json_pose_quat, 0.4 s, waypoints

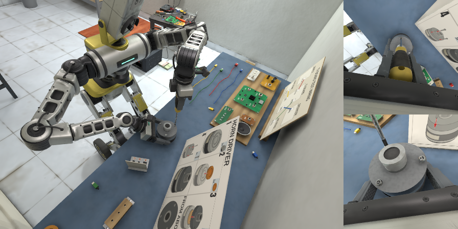R 439 -52 805, 56 66 -50, 76 -65 0, 92. L 453 -16 993, 0 0 -100, 81 -58 0, 33. Base. Camera 749 -440 1538, -39 51 -77, 71 69 10
{"right": {"position": [0.439, -0.052, 0.805], "rotation": [0.211, -0.787, -0.362, -0.453], "gripper": 0.092}, "left": {"position": [0.453, -0.016, 0.993], "rotation": [0.001, 0.890, 0.456, 0.000], "gripper": 0.033}, "base": [0.000, 0.000, 0.000]}

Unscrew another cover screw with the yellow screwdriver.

{"right": {"position": [0.439, -0.052, 0.804], "rotation": [0.208, -0.787, -0.363, -0.453], "gripper": 0.088}, "left": {"position": [0.454, -0.019, 0.991], "rotation": [-0.002, 0.570, 0.821, -0.004], "gripper": 0.018}}
